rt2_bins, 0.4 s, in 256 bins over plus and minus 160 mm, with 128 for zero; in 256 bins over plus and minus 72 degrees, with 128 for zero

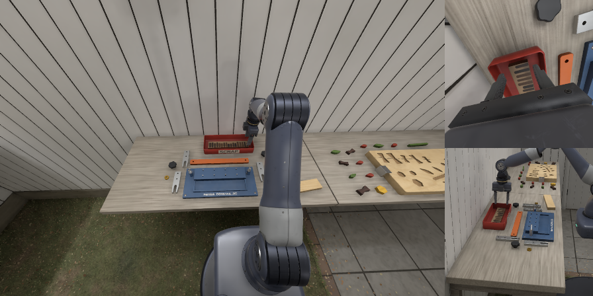R 627 -21 63, 1 7 -100, -100 -1 -1, 60. Base. Camera 21 150 673, 66 -2 -75, -4 -100 0

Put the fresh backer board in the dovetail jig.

0 95 113 179 127 128 130 115 128 128 128
